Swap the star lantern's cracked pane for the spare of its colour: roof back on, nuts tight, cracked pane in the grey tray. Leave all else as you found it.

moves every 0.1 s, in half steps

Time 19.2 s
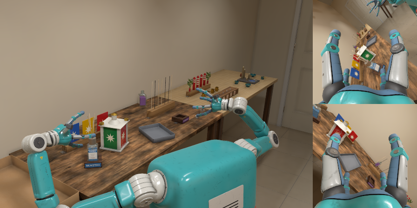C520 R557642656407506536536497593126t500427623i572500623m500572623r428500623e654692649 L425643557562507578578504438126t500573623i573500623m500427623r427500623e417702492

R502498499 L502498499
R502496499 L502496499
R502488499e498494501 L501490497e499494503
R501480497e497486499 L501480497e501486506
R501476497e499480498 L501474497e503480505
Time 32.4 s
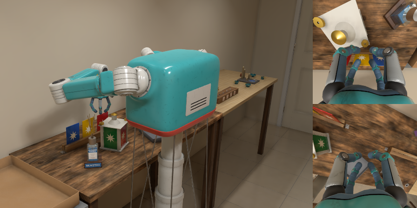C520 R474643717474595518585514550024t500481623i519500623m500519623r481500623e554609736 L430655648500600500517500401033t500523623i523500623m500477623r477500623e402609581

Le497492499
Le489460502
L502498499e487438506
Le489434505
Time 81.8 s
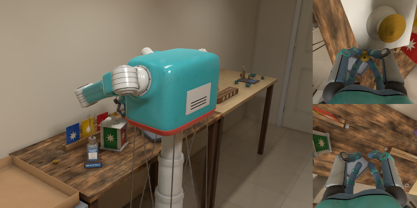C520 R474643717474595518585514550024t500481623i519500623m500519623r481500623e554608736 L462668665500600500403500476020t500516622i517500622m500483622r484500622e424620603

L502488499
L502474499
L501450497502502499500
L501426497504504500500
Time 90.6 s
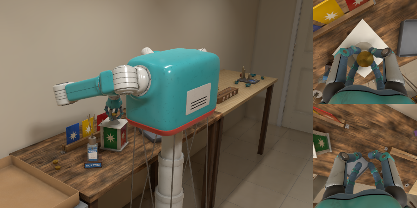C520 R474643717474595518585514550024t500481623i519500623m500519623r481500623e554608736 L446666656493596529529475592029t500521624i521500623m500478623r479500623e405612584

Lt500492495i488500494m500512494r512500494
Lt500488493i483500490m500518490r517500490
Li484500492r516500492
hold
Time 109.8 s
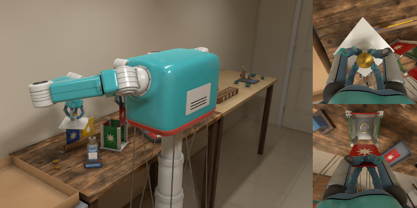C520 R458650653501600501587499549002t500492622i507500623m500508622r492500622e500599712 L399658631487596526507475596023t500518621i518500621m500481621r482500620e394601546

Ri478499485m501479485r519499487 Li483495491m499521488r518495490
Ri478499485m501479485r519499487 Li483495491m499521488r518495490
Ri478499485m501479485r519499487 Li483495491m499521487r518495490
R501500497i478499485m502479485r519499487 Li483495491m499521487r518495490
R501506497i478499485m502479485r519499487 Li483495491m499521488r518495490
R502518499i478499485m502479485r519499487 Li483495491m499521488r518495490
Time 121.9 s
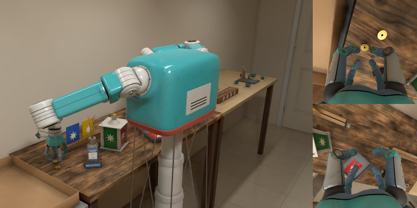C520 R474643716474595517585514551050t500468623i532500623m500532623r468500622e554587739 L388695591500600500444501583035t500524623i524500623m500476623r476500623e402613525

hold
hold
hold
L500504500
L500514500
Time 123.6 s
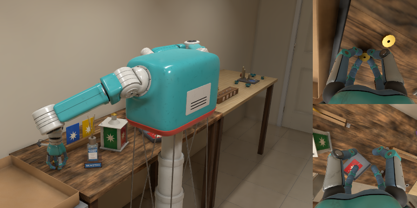C520 R474643716474595517585514551050t500468623i532500623m500532623r468500622e554587739 L388706591500600500444500583020t500516623i517500622m500483623r483500623e404619528

L502478499r514500493
L502458499501498502500t500491495i486500493
L502438499503494505500m500515493
L503414498508486514500t500490495r515500493
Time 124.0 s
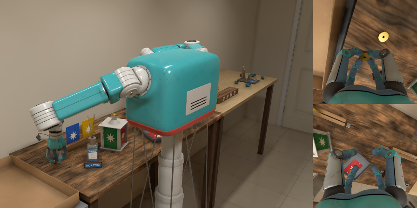C520 R474643716474595517585514551050t500468623i532500623m500532623r468500622e554587739 L388696591496600502441496581020t500516622i517500622m500483623r483500623e403615525

L505396497513480520500i485500493r515500492
L506384499516478526500
L506378499518474526500
L503374498516472518500e503434467
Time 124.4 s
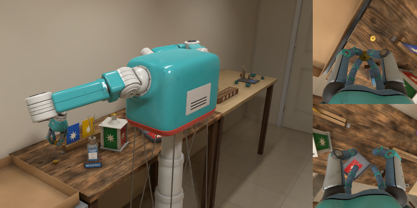C520 R474643716474595517585514551050t500468623i532500623m500532623r468500622e554587739 L388670591476596512430474567020t500516622i517500622m500483623r484500623e403602515

L503376501511474507500e500434481
L504376502510474501500e501436486
L509380506510474496500e498442497
L525396522509474492500
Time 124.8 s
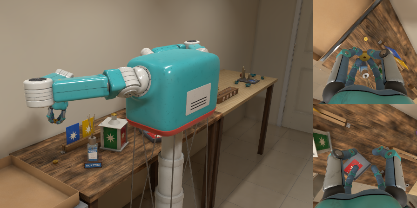C520 R474643716474595517585514551050t500468623i532500623m500532623r468500622e554587739 L389643592473595514419469549020t500516622i517500622m500483623r484500623e403588512

L544416541511474491500
L561446561513476490500
L578474577514476489500
L585490584513476487500
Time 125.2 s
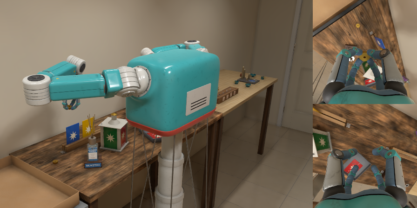C520 R474643716474595517585514551050t500468623i532500623m500532623r468500622e554587739 L404634607477595519409472530020t500516622i517500622m500483623r484500623e398590524

L587496585512476485500
L588498586514474484500
L588498586514474484500
L587498585511476484500
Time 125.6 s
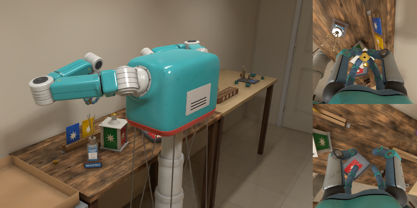C520 R474643716474595517585514551050t500468623i532500623m500532623r468500622e554587739 L423634627484596525402481510020t500516622i517500622m500483623r484500623e394599550

L587498585511476484500
L588498586511474484500
L587498585509474485500e534514613
L588498586508476483500
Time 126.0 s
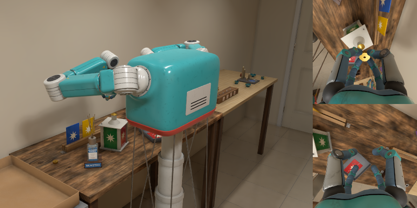C520 R474643716474595517585514551050t500468623i532500623m500532623r468500622e554586739 L442634646490595529401493490020t500516622i517500622m500483623r484500623e399603577

L587502585507476481500
L582516579499474484500
L571534569489474486500
L549560550475476487500
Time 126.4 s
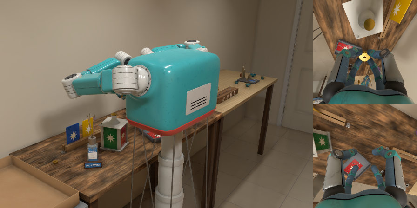C520 R474643716474595517585514551050t500468623i532500623m500532623r468500622e554586739 L459640663496597523405503470020t500516622i517500622m500483623r484500623e412607598

L529580532468476489500
L512580516470480493500
L503570505476484496500
L500556500486490497500
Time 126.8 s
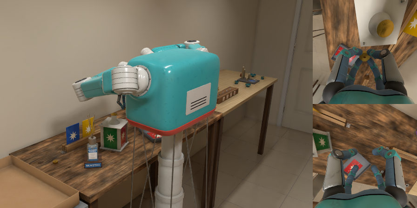C520 R474643716474595517585514551050t500468623i532500623m500532623r468500622e554586739 L462657665500600501410500457020t500516622i517500622m500483623r484500623e421613605

L501540497494494499500
L501522497
L502510499
L502504499
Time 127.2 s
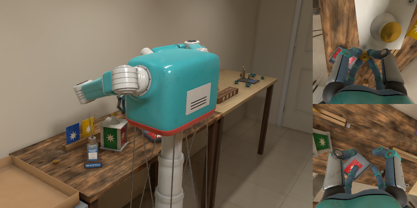C520 R474643716474595517585514551050t500468623i532500623m500532623r468500622e554586739 L462663665500600500411500455020t500516622i517500622m500483623r484500623e422616605

hold
hold
hold
L502498499500498500500
L502502499500496500500
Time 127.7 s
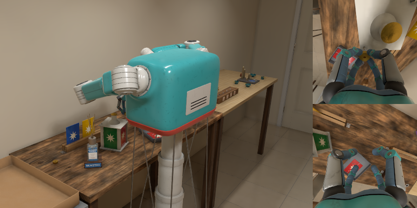C520 R474643716474595517585514551050t500468623i532500623m500532623r468500622e554586739 L462663665500600500411500454020t500516622i517500622m500483623r484500623e423616604

L502506499500494500500
L501506497501494502500
L501506497501494502500
L501508497500492500500
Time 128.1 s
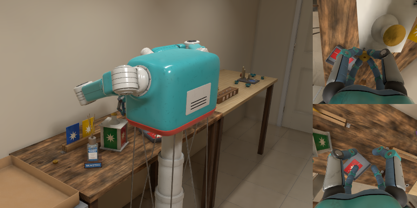C520 R474643716474595517585514551050t500468623i532500623m500532623r468500622e554586739 L462665665499600500413499450020t500516622i517500622m500483623r484500623e423618604

L502508499
L502508499500496500500
L502508499
L502508499
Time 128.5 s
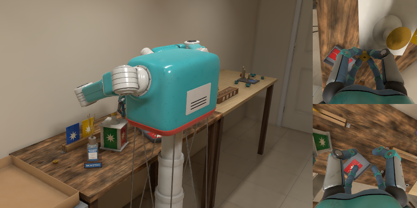C520 R474643716474595517585514551050t500468623i532500623m500532623r468500622e554586739 L462667665499600500415499448020t500516622i517500622m500483623r484500623e423619604

L502508499
L502508499
L502508499
L501508497
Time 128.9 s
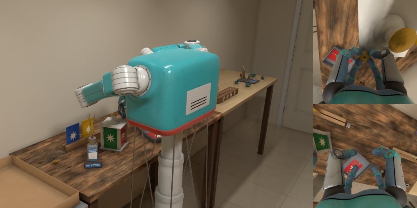C520 R474643716474595517585514551050t500468623i532500623m500532623r468500622e554586739 L462670665499600500415500448020t500516622i517500623m500483623r484500622e424620603

L502496499
hold
hold
Li485501492r515501492
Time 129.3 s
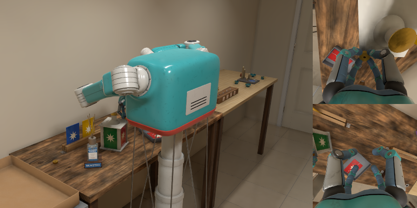C520 R474643716474595517585514551050t500468623i532500623m500532623r468500622e554586739 L462669665499600500415499448020t500516622i517500623m500483623r484500622e424620603

hold
hold
hold
L502498499502498499500
Li485501492m501515492r515501492
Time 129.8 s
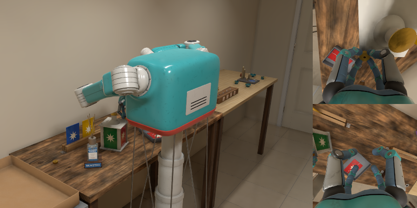C520 R474643716474595517585514551050t500468623i532500623m500532623r468500622e554586739 L462669665500600500415500447020t500516622i517500622m500483623r484500622e424620603

L503500501i485501492m501515492r515501492
L501500502i485501492m501515492r515501492
Li485501493m501515493r515501493
L498498501i485501493m501515493r515501493
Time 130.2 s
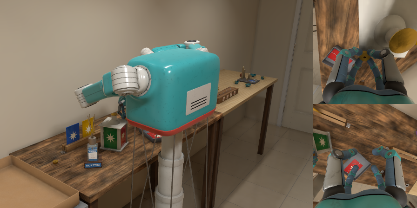C520 R474643716474595517585514551050t500468623i532500623m500532623r468500622e554586739 L462669665500600500415500447020t500516622i517500622m500483622r484500622e424620603

L497498499i485501493m501515493r515501493
L499498498i485501492r515501492
L501500497500500500500i485501492m501515492r515501492
Li485501492m501515492r515501492
